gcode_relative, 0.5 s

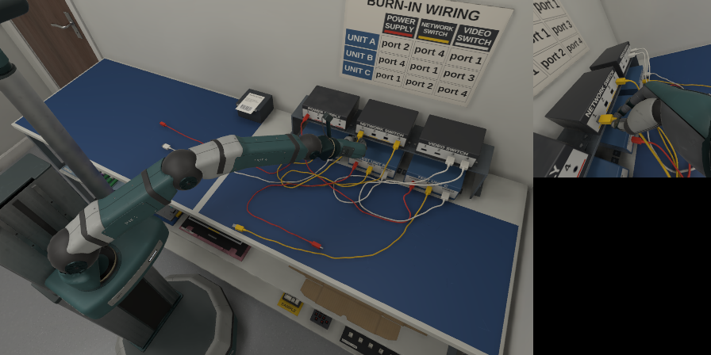R 526 731 1015, -13 86 -49, 98 2 -21, 0, tips 16 40 125, 20 55 127, 6 44 69. Base. Camera 719 -40 1819, -38 49 -78, 86 50 -10

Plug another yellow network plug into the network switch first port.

G91 G1 X-4.8 Y8.3 Z0.2 A0.0 B0.3 C0.6 S0.0
M100 (thumb) 0.2 3.5 -1.8
M100 (index) 0.7 -3.3 -1.7
M100 (middle) 0.0 0.1 -4.7
M100 (base) 0.0 0.0 -0.1
